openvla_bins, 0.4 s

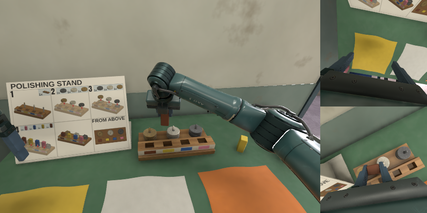R 19 26 571, 7 50 86, 99 5 -11, 32. L -365 109 317, 0 86 52, 99 -6 9, 110. Base. Head -6 31. Camera 468, 0 -85 -52

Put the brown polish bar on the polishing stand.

91 155 97 128 96 108 60 128 128 128 128 128 128 255 128 128 128 128 128
